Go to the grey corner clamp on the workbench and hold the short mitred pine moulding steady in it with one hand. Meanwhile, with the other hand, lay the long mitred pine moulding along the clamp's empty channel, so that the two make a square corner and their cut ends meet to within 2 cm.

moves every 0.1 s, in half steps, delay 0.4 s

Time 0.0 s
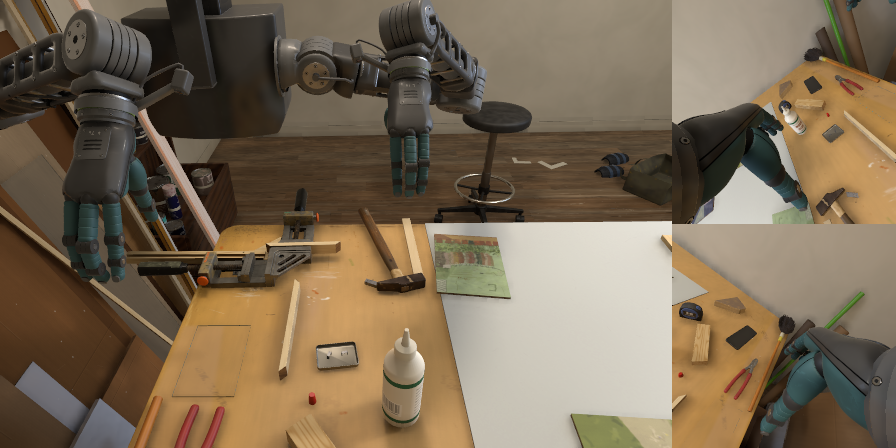C535 R434577357499600500498500400096t515488623i521606624m504606625r487607622e360554427 L522583409500600499502501600096t515512623i521394624m504394625r487393622e565581499

hold
B500500504
B500500515
B500500530
B500500545
B500500557
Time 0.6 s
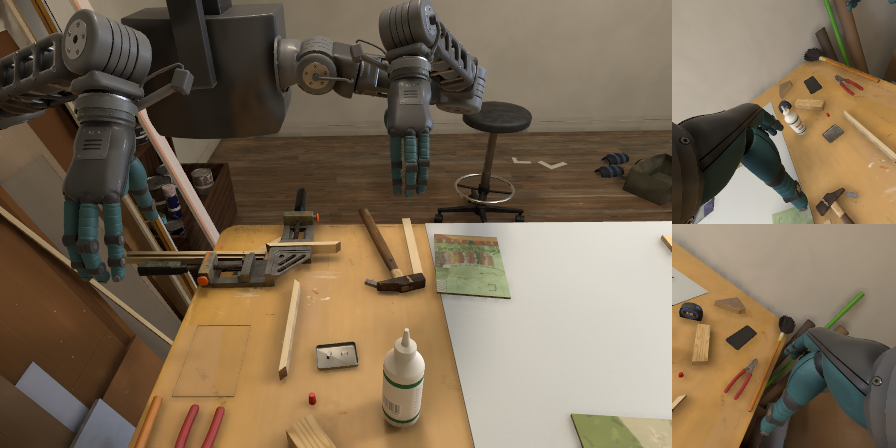C535 R435577357499600500498500400096t515488623i521606624m504606625r487607622e360554427 L522583409500600499501501600096t515512623i521394624m504394625r487393622e565581500

B500500565
B500500570
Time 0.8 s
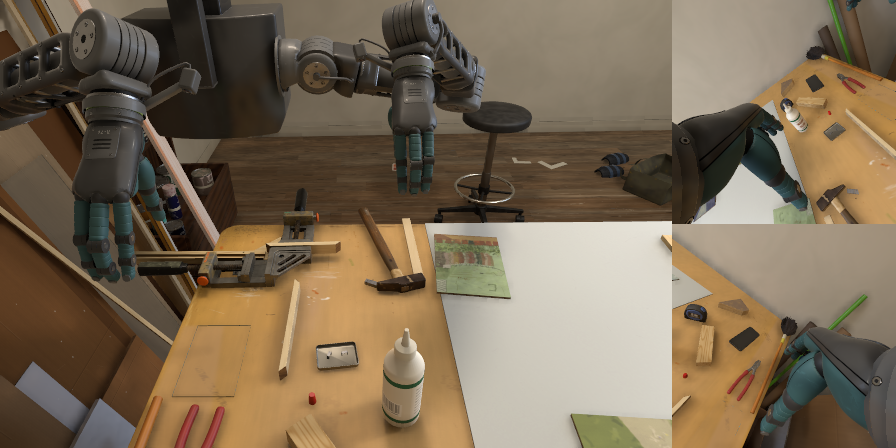C535 R441577358499600500502500400096t515488623i521606624m504606625r487607622e364554424 L526583413500600499497501600096t515512623i521394624m504394625r487393622e566581505

B500500573
B500500571
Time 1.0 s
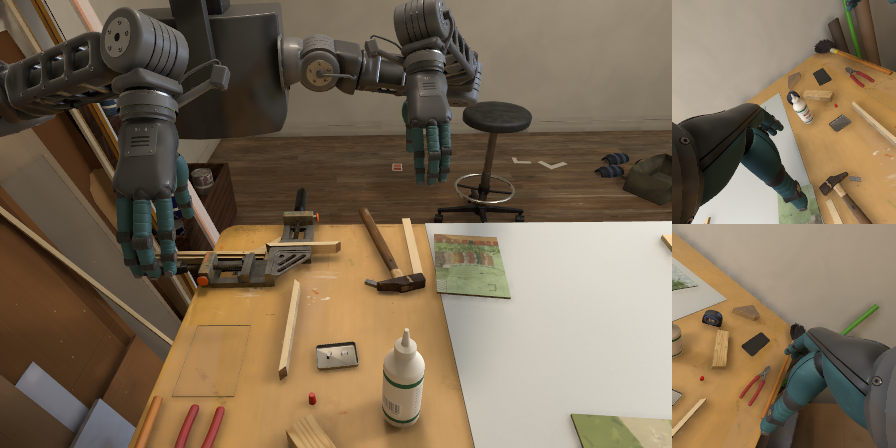C535 R455577360499600500511500401096t515488623i521606624m504606625r487607622e372554419 L534583422500600499489501599096t515512623i521394624m504394625r487393622e566581517

B500500566
B500500558
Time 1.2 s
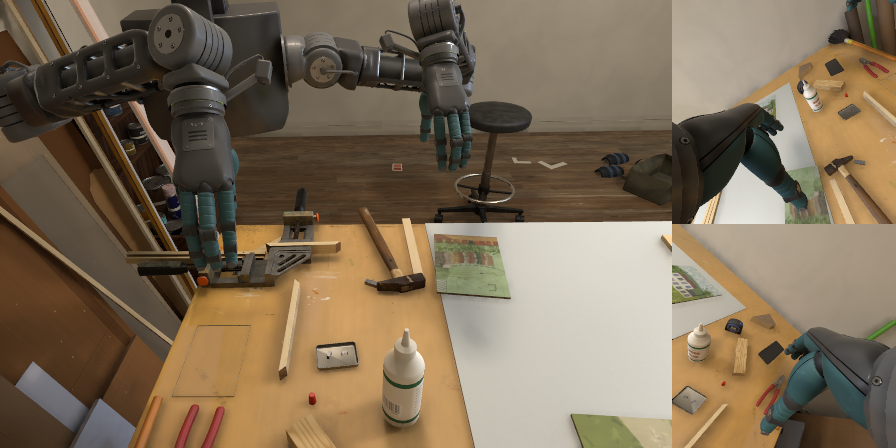C535 R467577363499600500518500402096t515488623i521606624m504606625r487607622e377554417 L541583431500600499481501598096t515512623i521394624m504394625r487393622e566581525

B500500547
B500500534
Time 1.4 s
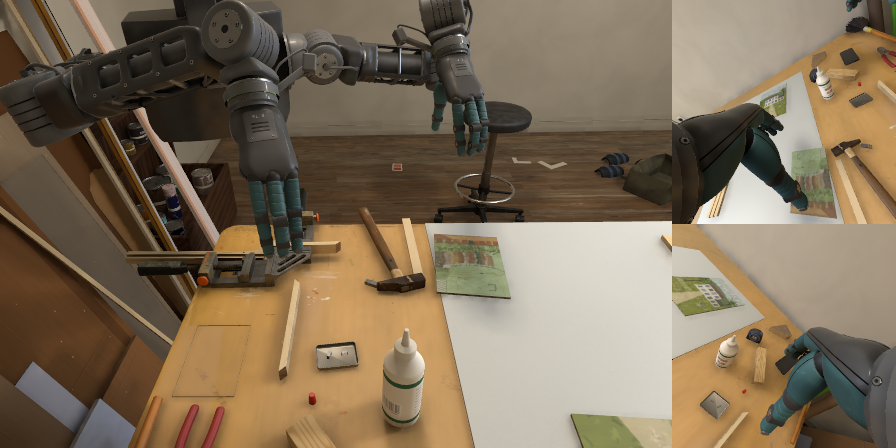C535 R487577370499600500532500405096t515488623i521606624m504606625r487607622e394554411 L552583448500600499468501595096t515512623i521394624m504394625r487393622e563581548

B500500519
hold
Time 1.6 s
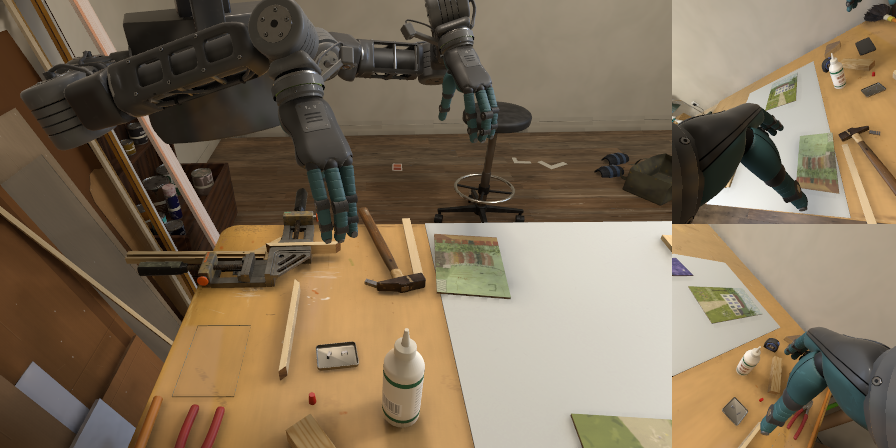C535 R498577375499600500538500408096t515488623i521606624m504606625r487607622e399554409 L556583458500600499461501592096t515512623i521394624m504394625r487393622e561581555

hold
hold
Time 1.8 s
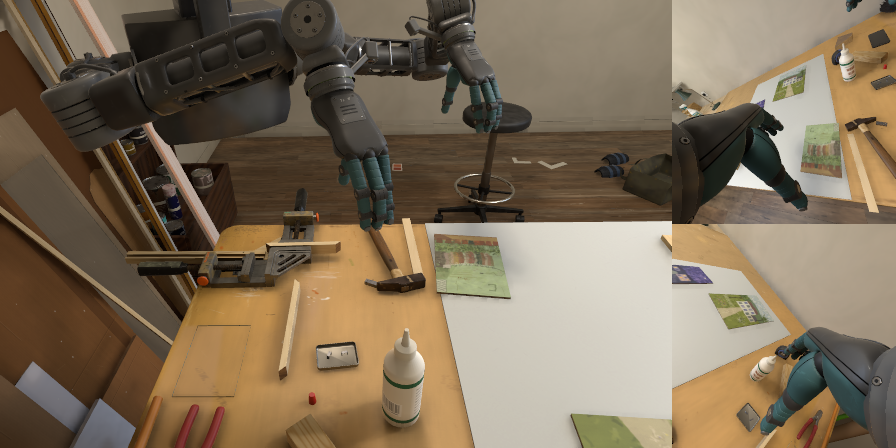C535 R507577380499600500544500410096t515488623i521606624m504606625r487607622e407554408 L560583467500600499455501589096t515512623i521394624m504394625r487393622e558581565

hold
hold
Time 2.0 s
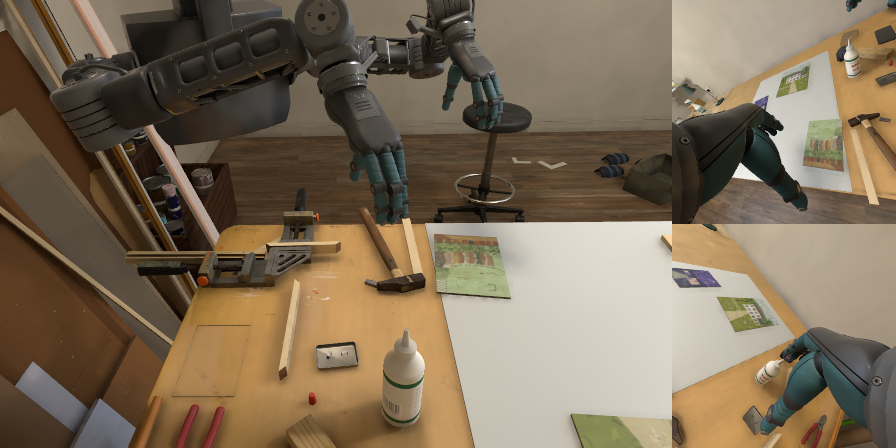C535 R510577382499600500546500411096t515488623i521606624m504606625r487607622e411554407 L561583470500600499453501588096t515512623i521394624m504394625r487393622e556581569

R493506501499496502500t500510501i500490501m500489500r500489500 L488504496499502502500t500490501i500510501m500511500r500511500
R486516502497490501500t500512501i500488501m500488500r500488500 L475510492501504503500t500489501i500512501m500512500r500512500
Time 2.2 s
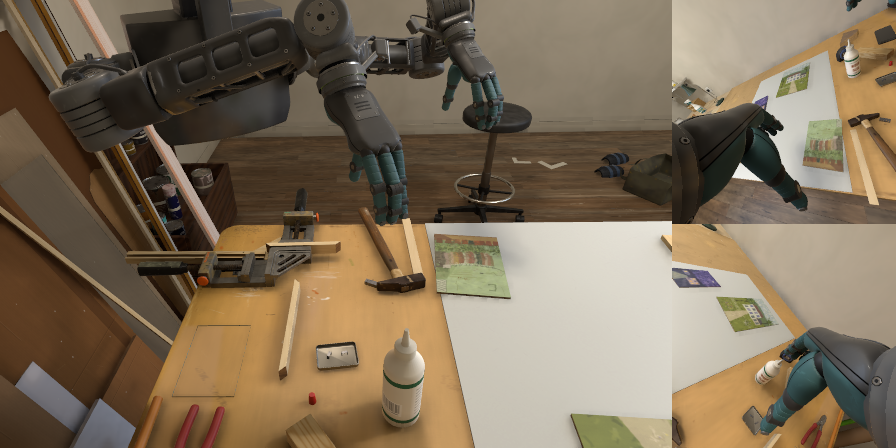C535 R509577382499600500546500411096t515488623i521606624m504606625r487607622e411554407 L561583469500600499454501589096t515512623i521394624m504394625r487393622e556581569

R477526502495484502500t500512501i500486501m500488500r500489500 L458518485502506505500t500488501i500514501m500512500r500512500
R470536502494478504500t500512500i500489500m500488500r500489500 L443526480501508507500t500488500i500511500m500512500r500512500
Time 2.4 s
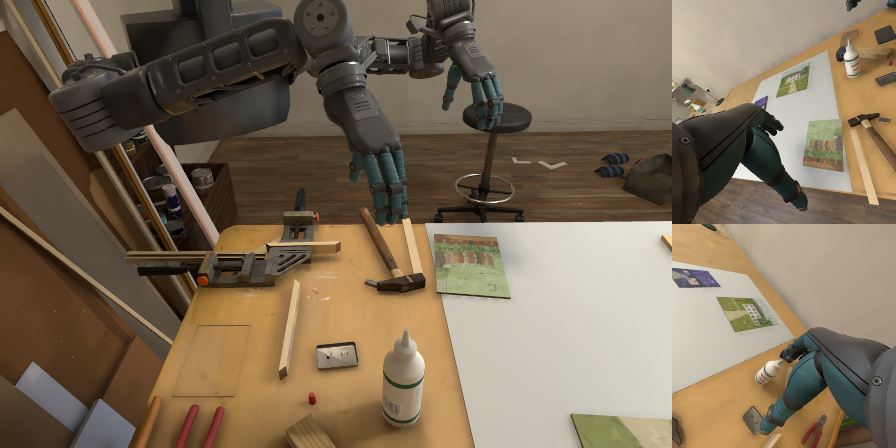C535 R509577382499600500546500411096t515488623i521606624m504606625r487607622e410554407 L561583469500600499454501589096t515512623i521394624m504394625r487393622e556581569

R461544505493472505500t500512500i500488500m500488500r500488500 L430530475502512510500t500488500i500512500m500512500r500512500
R455550504493470505500t500512500i500490500m500488500r500488500 L421534471501514512500t500488500i500511500m500512500r500512500
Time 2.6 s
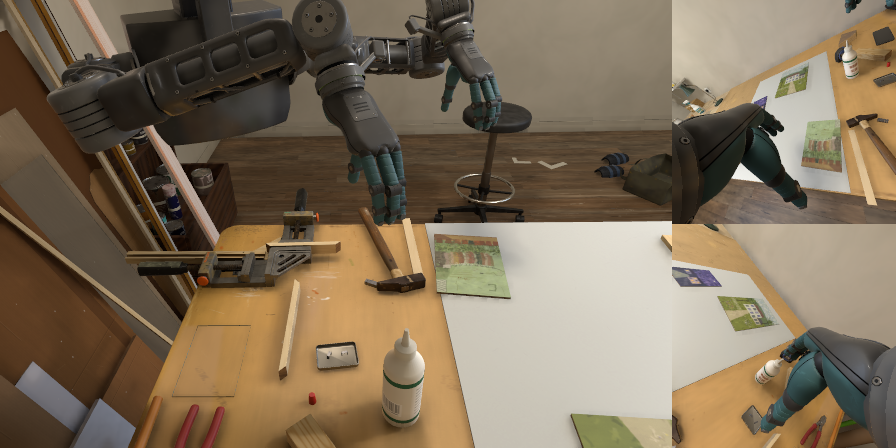C535 R508579382499600499549500413086t515496624i521597626m504598625r488598622e408555406 L558584468499600499455500589087t515504624i521403626m504402625r488402622e556580569

R453552505491468504500t500512500i500489500m500488500r500488500 L417536469501514512500t500488500i500511500m500512500r500512500
R454554506491468504500t500504500i500498500m500499500r500494500 L416536471503512513500t500496500i500502500m500501500r500506500
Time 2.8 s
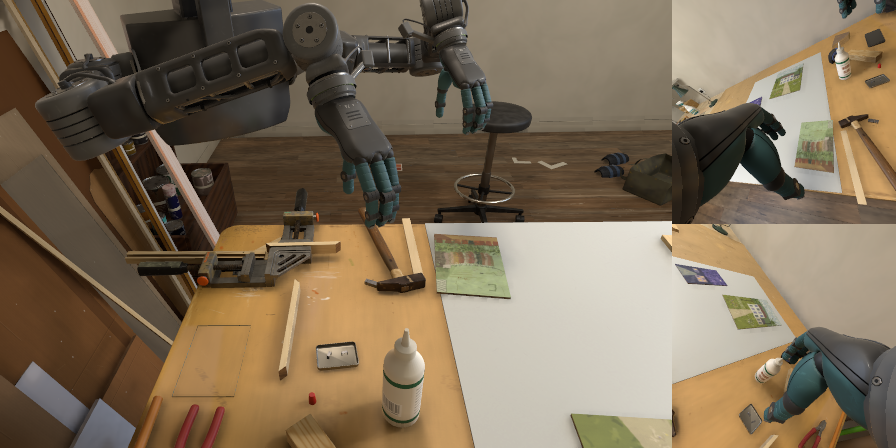C535 R506581382498600497554498416077t515500624i521592626m504594625r488595622e406556405 L554586467497600500457499590078t515500624i521408626m504406625r488406622e556579569

R456554507490468506500t501517498i500491499m500496499r500495500 L416536471503512513500t501483498i500509499m500505499r500505500
R457554505490468506500t500502500i500497500m500497500 L419536470501514512500t500498500i500502500m500503500e502402470
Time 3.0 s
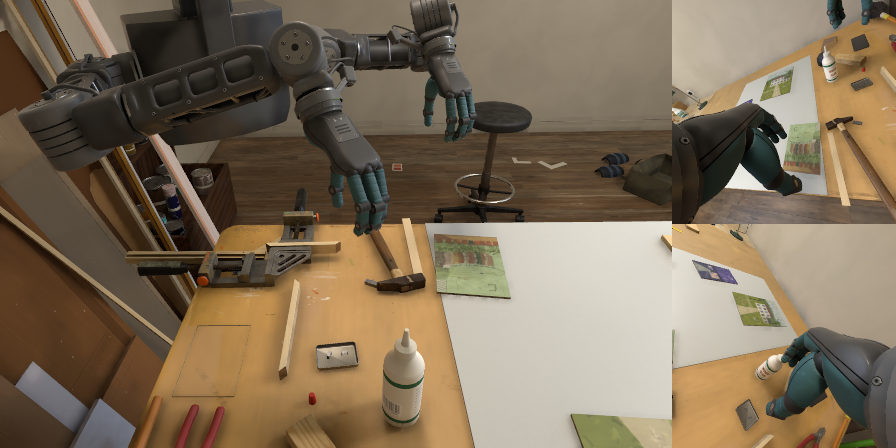C535 R501587383497600494563497422062t515508624i521584626m504586625r488586622e400559402 L546589464494600501461497592062t515492624i521416626m504414625r488414622e557576569

R457558505493468505500t500503500i500496500m500497500r500498500 L417536469500514513500t500498500i500503500m500502500
R457558505493466505500t501515497i500490498m500492499 L414538470500514513500i500499500m500502500
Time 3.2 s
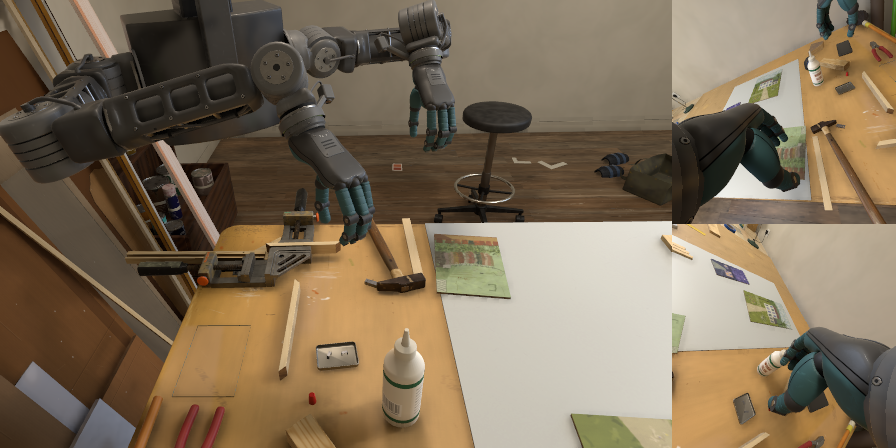C535 R495594383496599489574495433048t515515624i521578626m504578625r488578622e389564399 L534594460488599502467494594048t515485624i521422626m504422625r488422622e558565567

R460558504490466506500t500498500i500501500m500499500 L417540469501514512500m500501500
R462560503490468506500 L420542468501514512500t500501500
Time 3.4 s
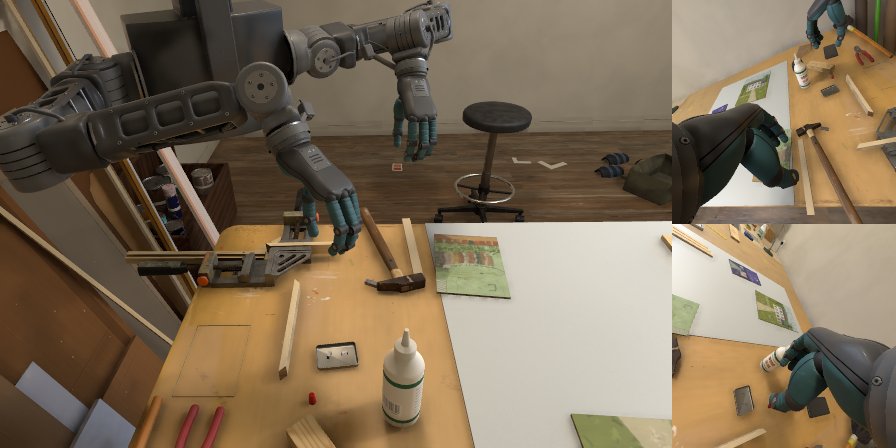C535 R491598384495599485580495440041t515521624i521576625m504579625r488578622e386565398 L528597458486599504471492595042t516479624i521425625m504421625r488423622e558559566

R465562502493468505500 L423546470501512512500
R467564503493468505500 L427552472500512513500
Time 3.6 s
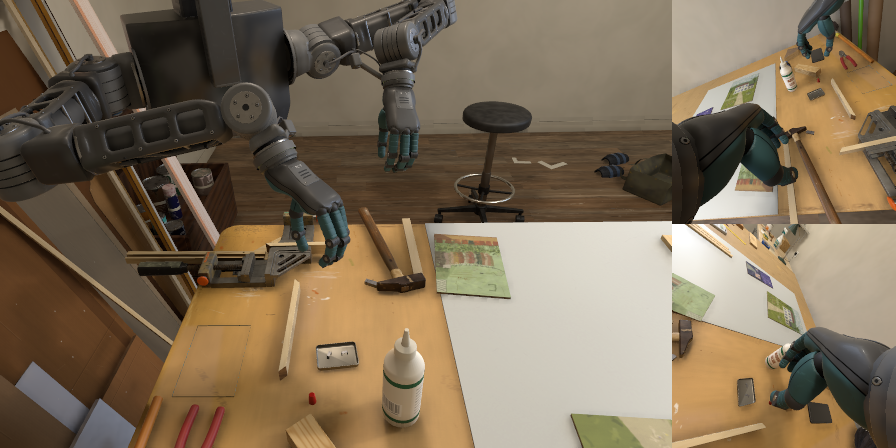C535 R486605384495598482587495450040t515520624i521574626m504576625r488576622e379568397 L518601454481598505476490597041t515481624i521425626m504423625r488424622e558548561

R470564505491468504500 L432562474500514513500
R476568503490468506500 L440570476501514512500
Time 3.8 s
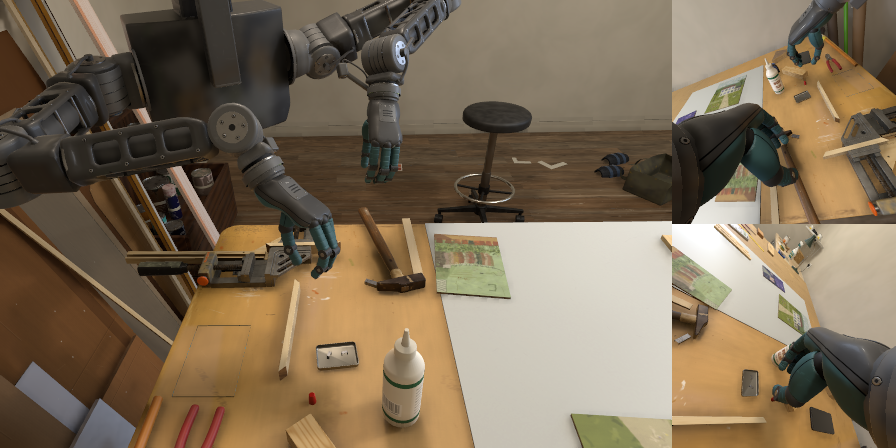C535 R481613385496597476594495465035t516523624i521573625m504574625r488576622e370572397 L507607450477597508483488598042t515481624i521425625m504424625r488424622e557535548

R481566502491468504500 L453576483500512509500
R486564502493472505500e486496502 L468578488500510509500e509542435
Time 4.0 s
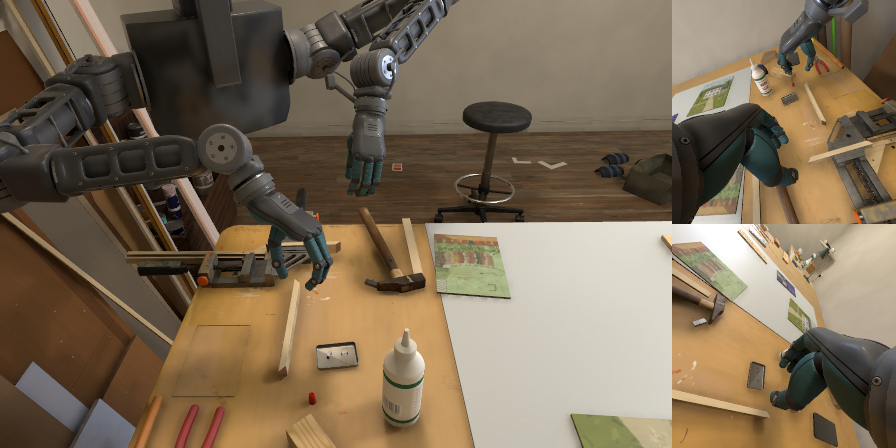C535 R478620385497596473597497477041t515519624i521575625m504575625r488576622e366575398 L499612447473596509488487598042t515482624i521425625m504425625r488424622e556530538

R492558503496484503500e498490499 L483568494
R497546501e500502500 L495552497
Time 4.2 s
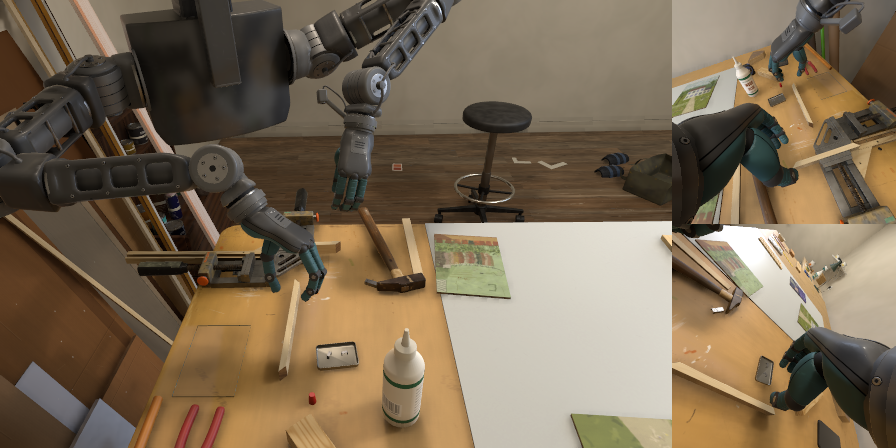C535 R475625385498595470599498486041t515519624i521575625m504575625r488576622e363576398 L493618446470595511493486599042t515482624i521425625m504425625r488424622e556530533

R500532500500498500500e504506500 L500532500
R500516500e503498499 L500516500
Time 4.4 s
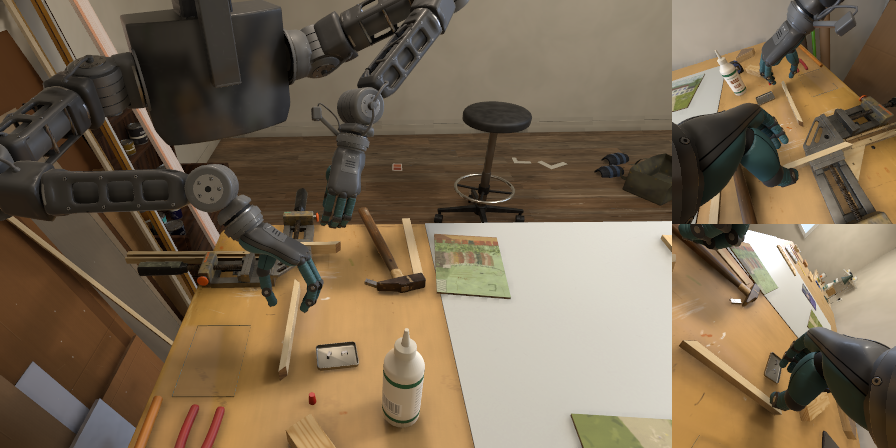C535 R474632385500594467600499498041t515519624i521575625m504575625r488576622e361578399 L489626444467594513498486599042t515482624i521425625m504425625r488424622e555531523

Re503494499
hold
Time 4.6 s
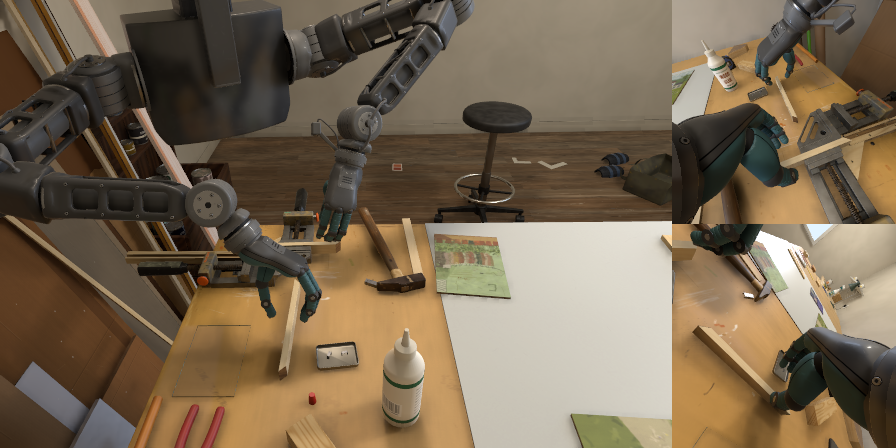C535 R473638385501594466600500502041t515519624i521575625m504575625r488576622e360577399 L487633443466593513499486599042t515482624i521425625m504425625r488424622e557536518

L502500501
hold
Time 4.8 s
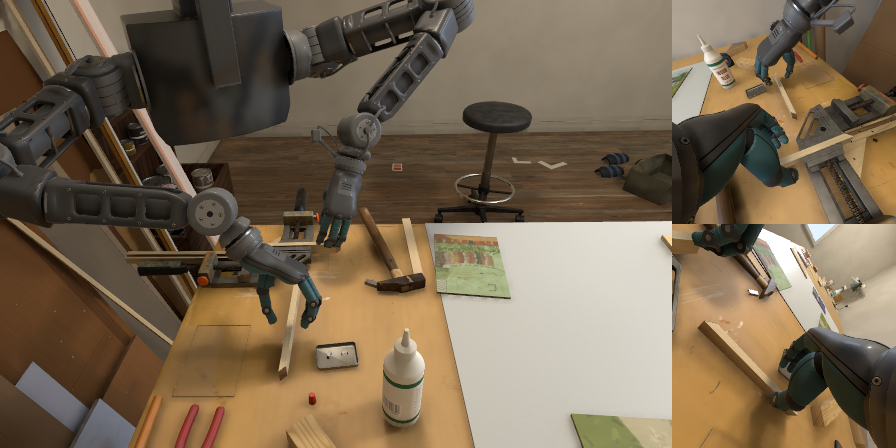C535 R473641386501594466600500503041t515519624i521575625m504575625r488576622e360578399 L487636443466593513499486599042t515482624i521425625m504425625r488424622e557540516

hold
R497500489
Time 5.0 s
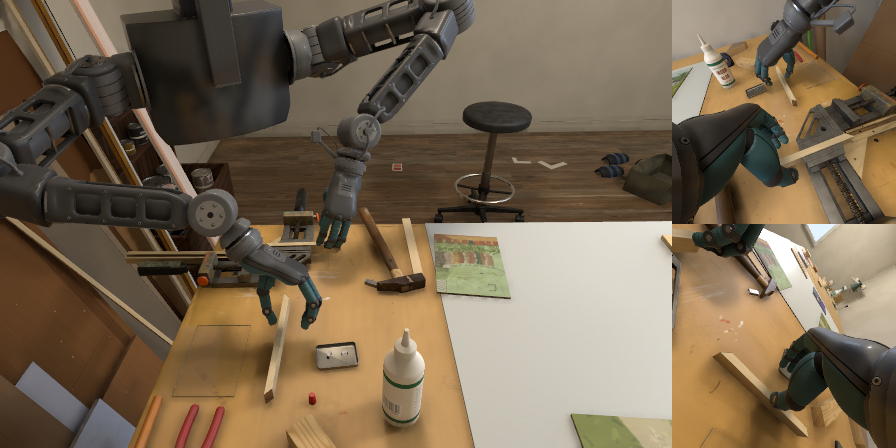C535 R473641385501594466600500503041t515519624i521575625m504575625r488576622e361577399 L487636443466593513499486599042t515482624i521425625m504425625r488424622e558540516

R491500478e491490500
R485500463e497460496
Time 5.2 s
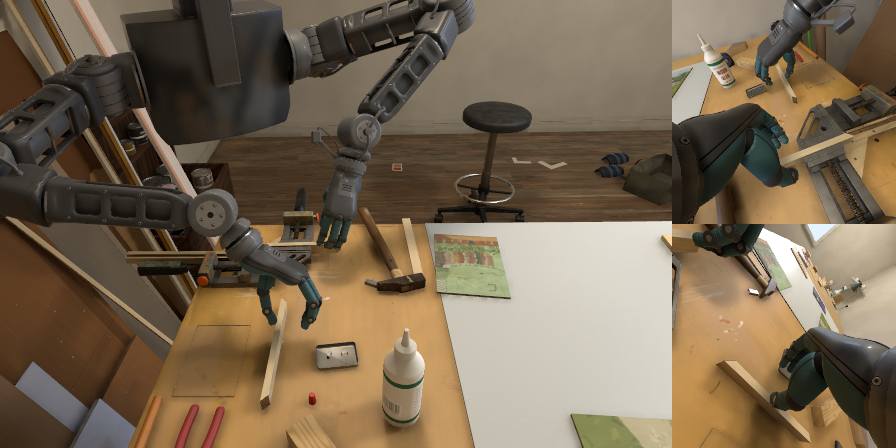C535 R473641386501594466600500503041t515519624i521575625m504575625r488576622e361577399 L487636443466593513499486599042t515482624i521425625m504425625r488424622e558540516

R483500455e503434495
R482500452500502500500e508426497 Le500498500
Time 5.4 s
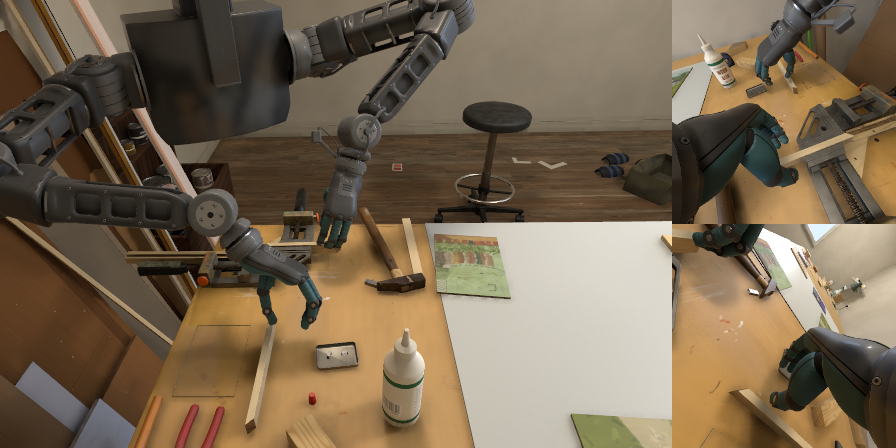C535 R473641385501594466600500503041t515519624i521575625m504575625r488576622e361577399 L487636443466593513499486599042t515482624i521425625m504425625r488424622e558540516

R484500460e512434499
R489500474e511454501
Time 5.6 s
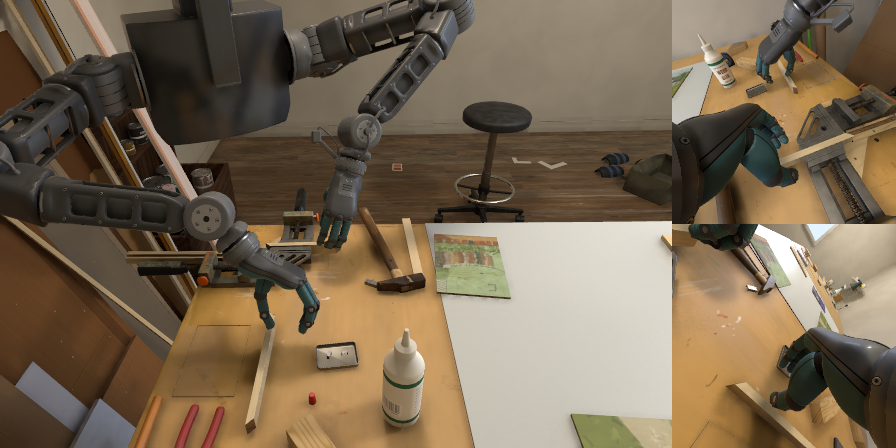C535 R472641383501594466600500503041t515519624i521575625m504575625r488576622e360576399 L487636443466593513499486599042t515482624i521425625m504425625r488424622e558540516

R494498486e506476501
Re504492500
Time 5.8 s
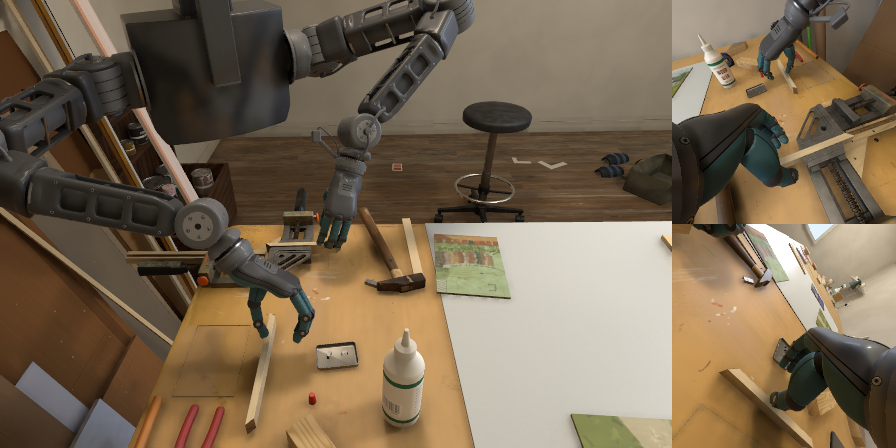C535 R469641376501594466600500502041t515519624i521575625m504575625r488576622e361565398 L487636443466593513499486599042t515482624i521425625m504425625r488424622e558540516

hold
hold
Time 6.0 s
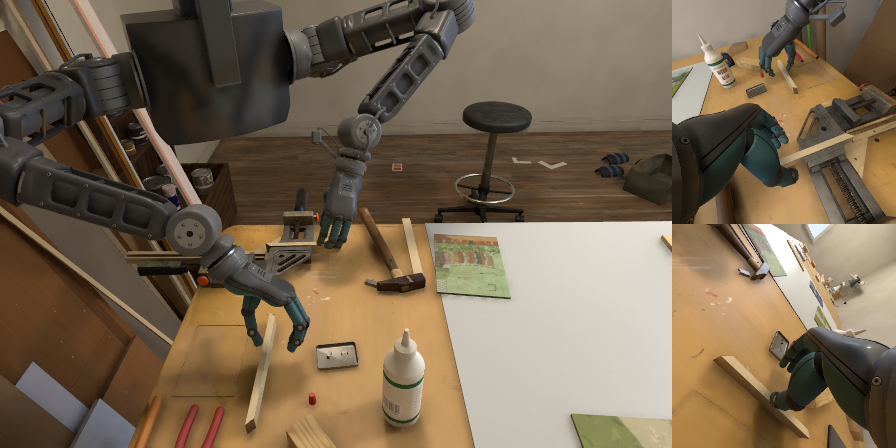C535 R468641373501594466600500502041t515519624i521575625m504575625r488576622e361562398 L487636443466593513499486599042t515482624i521425625m504425625r488424622e558540516

R497502492498500499500e502490501 L500504500
R493502483496500500500t500504500i500495500m500495500r500495500e504480502 L501510498t500495500i500505500m500505500r500505500
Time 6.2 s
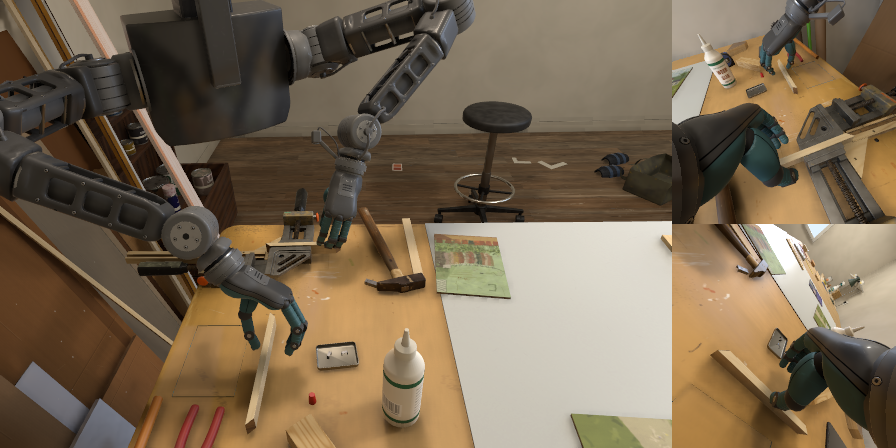C535 R468641372501594466600500502041t515519624i521575625m504575625r488576622e362559398 L487636443466593513499486599042t515482624i521425625m504425625r488424622e558540516

R489500469496500500500e510470503 L501516498
R486504461496500500500t500504500i500495500m500495500r500495500e512466504 L501522498499502502500m500505500r500505500
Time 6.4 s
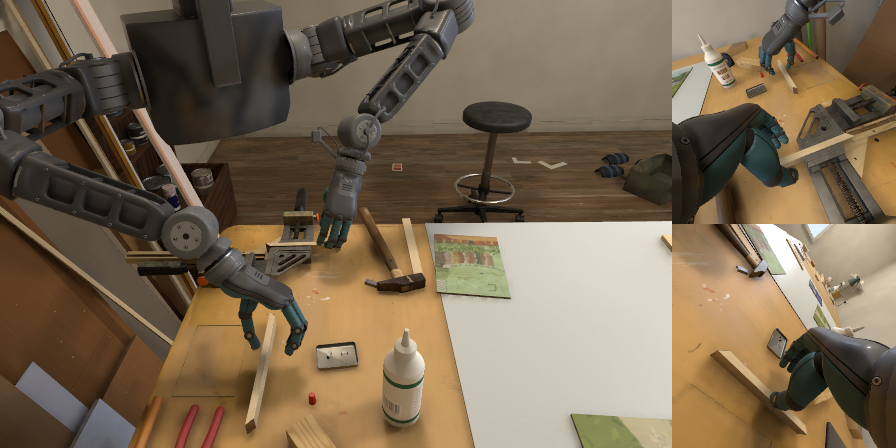C535 R468641372501594466600500502041t515519624i521575625m504575625r488576622e362559398 L487636443466593513499486599042t515482624i521425625m504425625r488424622e558540516

R485516463493500501500t500504500i500495500m500495500r500495500e511486501 L500526500t500496500i500505500m500505500r500505500
R490530472i500495500m500495500r500495500e505512498 L500526500t500496500m500505500r500505500e500512487
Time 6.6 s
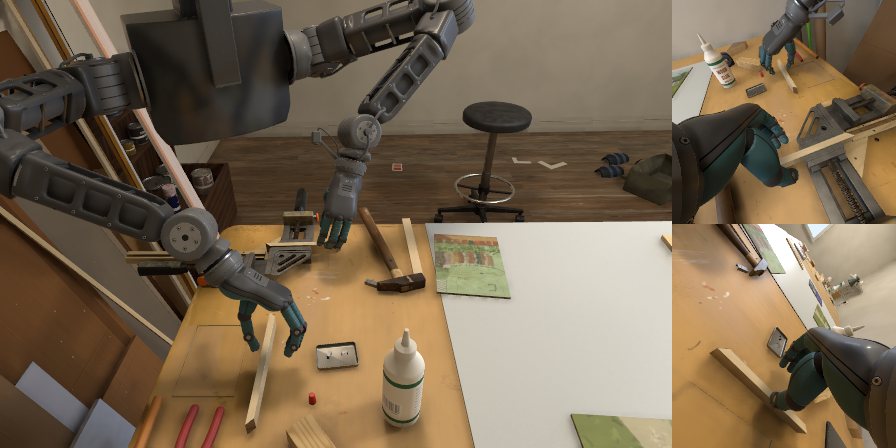C535 R467641371501594465600500502041t515519624i521575625m504575625r488576622e362558398 L487637443466593513499486599042t515482624i521425625m504425625r488424622e558540516

R494536486t500503500i500495500m500495500r500495500e505524496 L499522502t500496500i500505500m500505500r500505500e497504485
R498534495498500499500t500504500i500494500m500495500r500495500e504524497 L500518500t500496500i500505500m500505500r500505500e495502484
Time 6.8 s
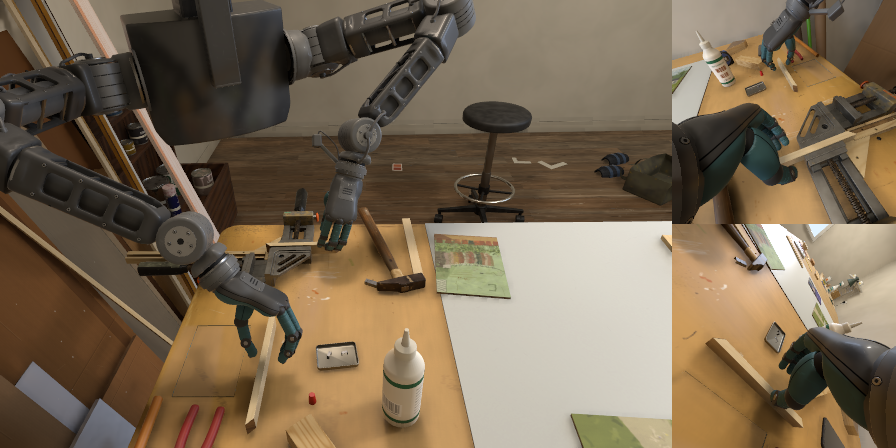C535 R465642366501593463600500502033t515522624i521571625m504571625r488572622e364553399 L487640443466593513500486599033t515477624i521430625m504429625r488429622e558543515

R501524498i500494500m500495500r500495500e502518496 Lt500496500i500505500m500505500r500505500e500502496
R500512500t500504500i500494500m500495500r500495500e498510499 L500506500t500496500i500505500m500505500r500505500
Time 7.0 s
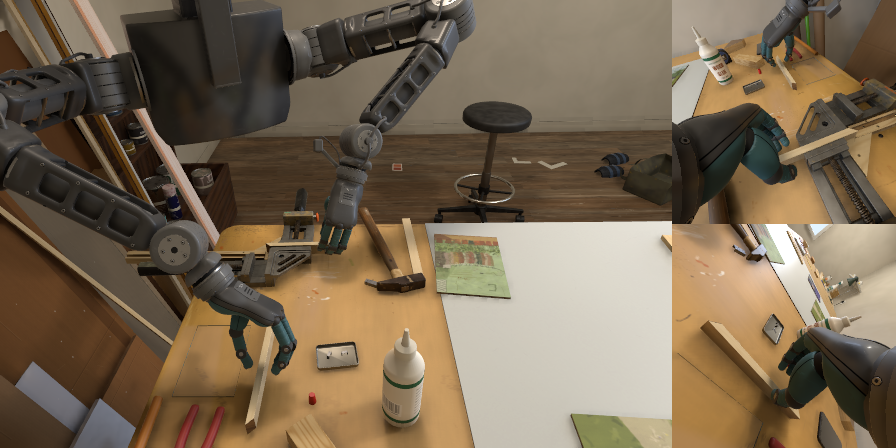C535 R464644364501592461600500502030t515524624i521569626m504569625r488569622e365553399 L487642443465593513500486599030t515476624i521431625m504431625r488431622e558544515

R500502500t500504500i500494500m500495500r500494500 Lt500496500i500505500m500505500r500505500
Rt499504500i500494500m500495500r500494500 Lt500496500i500505500m500501500r500505500
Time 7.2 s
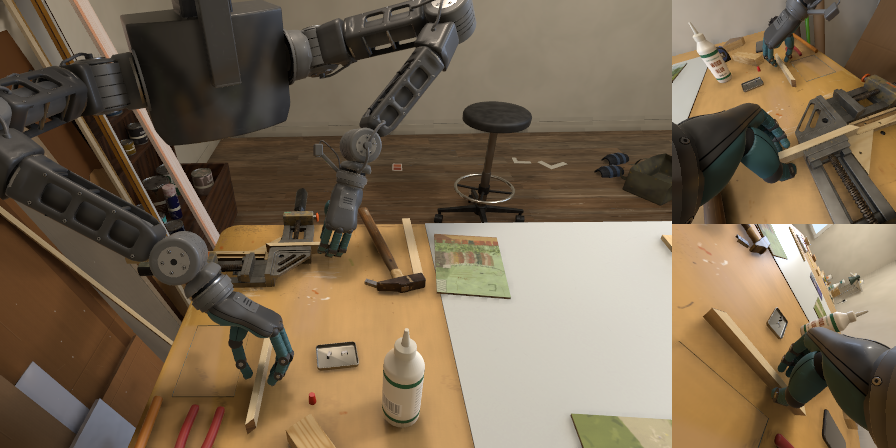C535 R464648362501592461600500502024t515526624i521565626m504565625r488566622e365557398 L487645443465593513500486599023t515473624i521435625m504435625r488435622e558544512

Rt499504500i500494500m500495500r500494500 Lt500495500i500505500m500499500r500503500
Rt500504500i500494500m500495500r500494500 Lt499495500i500501500r500500499
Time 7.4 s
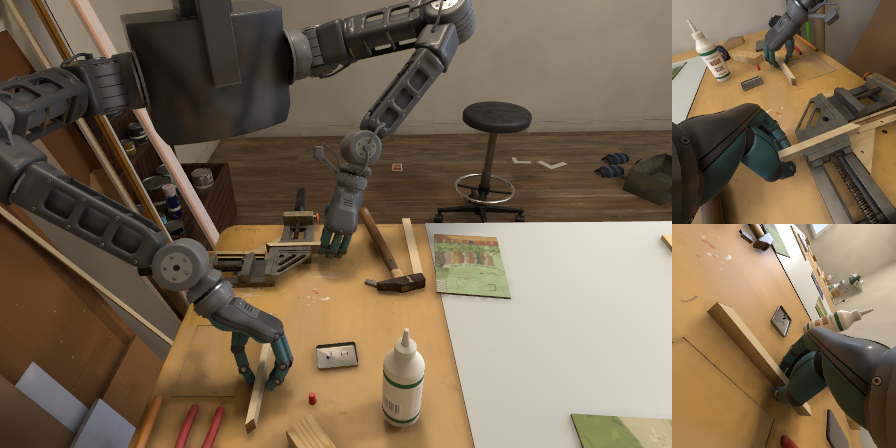C535 R464650362501592461600500502019t515528624i521562626m504562625r488563622e366558398 L487645443465593513500486599019t515472624i521437625m504438625r488437622e558545512

Rt500499500i500498499m500495500r500494500 Lt499495500
Rt500499500i500499499m500495500 Lt500495500i500500499
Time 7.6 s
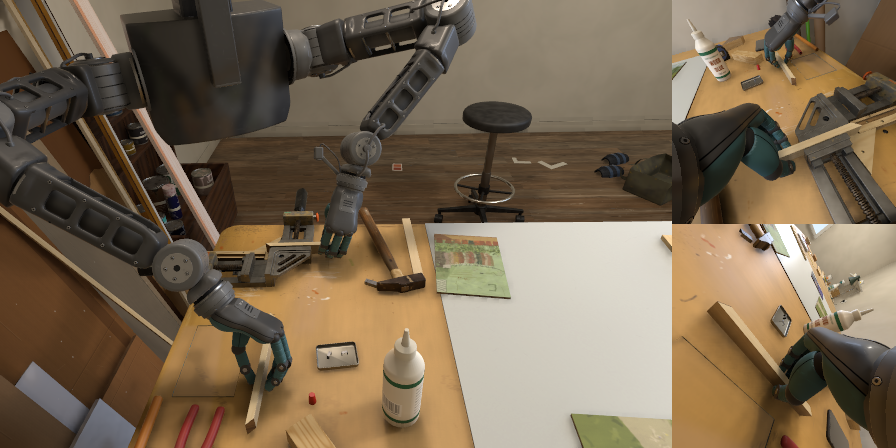C535 R464650362501592460600500502014t516530624i521558626m504559625r488560622e366558398 L487645443465593513500486599015t516469624i521440626m504439626r488439622e558545512

Rt501509498i500494498m500499499r500495500 Lt500497499i500505499m500502500
Rt502518495i499490497m500499498 Lt501490496i499510497m500504498r500501500
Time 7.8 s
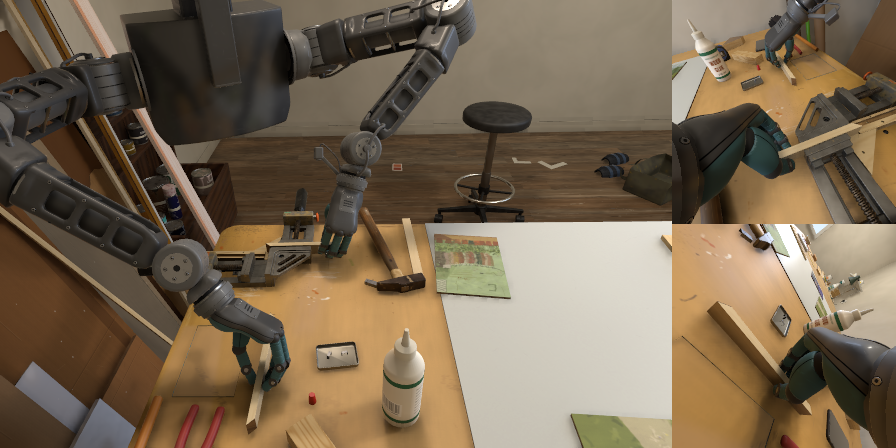C535 R464650362501592460600500502009t515531624i521556626m504556625r488556622e365558398 L487645443465593513500486599012t516467624i521441626m504439625r487440622e558545512

Rt502524492i499487496m500498498r500496498 Lt502484494i499514496m500506498r500503499
Ri499488495m500497498r501494497 Lt502481493i499514495
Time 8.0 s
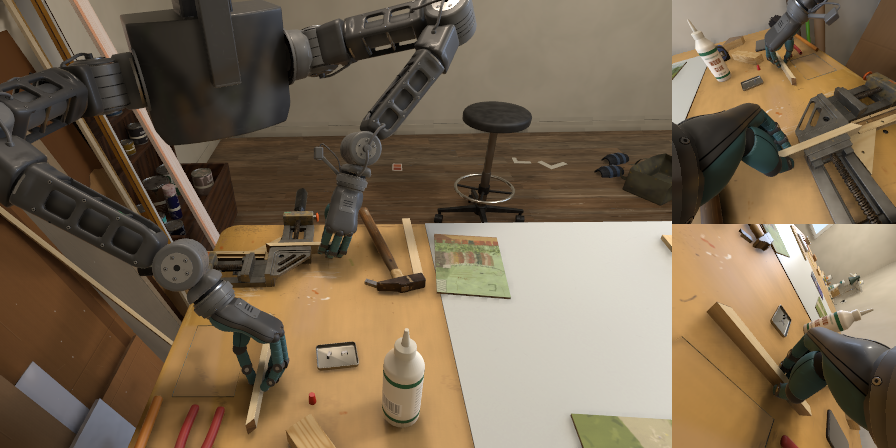C535 R464650362501592460600500502009t515530625i521554626m504553626r488552622e365558398 L487645443465593513500486599010t515464625i521440626m504438626r487439621e558545512

Ri499487495m500496498 Lm500505498r501503499
hold
